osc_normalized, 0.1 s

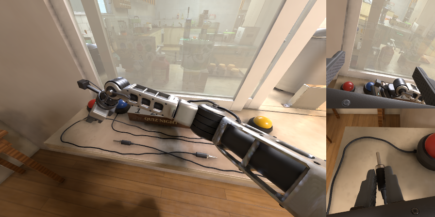R 456 273 56, 9 73 -68, 99 0 13, 15. L 306 343 421, 93 -35 -12, -34 -93 9, 110. Base. Head -3 40. Camera 125 -4 371, 76 -4 -64, -5 -100 0

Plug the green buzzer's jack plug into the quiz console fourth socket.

[0.005, -0.099, 0.086, -0.082, -0.098, 0.112, 1.00, 0.000, 0.000, 0.000, 0.000, 0.000, 0.000, -1.00, 0.000, 0.000, 0.000, 0.000, 0.000]
